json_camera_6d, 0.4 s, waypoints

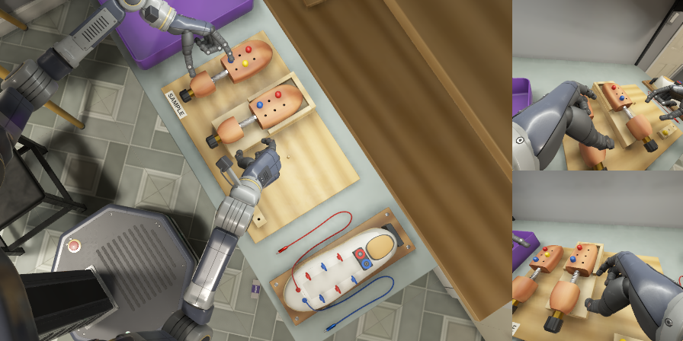R -8 -55 1245, -29 -42 86, 90 -44 9, 32, tips 15 14 124, 15 80 125, 6 44 73, -10 41 62, -21 38 57. L -108 -258 1251, 32 83 45, -92 39 -7, 59, tips 15 4 125, 15 -97 125, 6 -44 74, -10 -40 66, -21 -39 60. Base. Camera 1329, 1 -16 -99
{"right": {"position": [-0.008, -0.055, 1.245], "rotation": [-0.337, -0.794, -0.506, 0.895, -0.436, 0.088], "gripper": 0.032, "thumb": [0.015, 0.014, 0.124], "index": [0.015, 0.080, 0.125], "middle": [0.006, 0.044, 0.073], "ring": [-0.010, 0.041, 0.062], "little": [-0.021, 0.038, 0.057]}, "left": {"position": [-0.108, -0.258, 1.251], "rotation": [0.236, 0.389, -0.891, -0.916, 0.395, -0.070], "gripper": 0.059, "thumb": [0.015, 0.004, 0.125], "index": [0.015, -0.097, 0.125], "middle": [0.006, -0.044, 0.074], "ring": [-0.010, -0.040, 0.066], "little": [-0.021, -0.039, 0.060]}, "base": [0.000, 0.000, 0.000]}

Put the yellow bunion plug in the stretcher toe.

{"right": {"position": [-0.031, 0.054, 1.262], "rotation": [-0.405, -0.755, -0.515, 0.852, -0.517, 0.087], "gripper": 0.032, "thumb": [0.015, 0.015, 0.124], "index": [0.015, 0.080, 0.125], "middle": [0.006, 0.044, 0.073], "ring": [-0.010, 0.040, 0.066], "little": [-0.021, 0.039, 0.059]}, "left": {"position": [-0.108, -0.258, 1.251], "rotation": [0.236, 0.389, -0.891, -0.916, 0.395, -0.070], "gripper": 0.059, "thumb": [0.015, 0.003, 0.124], "index": [0.015, -0.097, 0.125], "middle": [0.006, -0.044, 0.074], "ring": [-0.010, -0.040, 0.066], "little": [-0.021, -0.039, 0.060]}, "base": [0.000, 0.000, 0.000]}
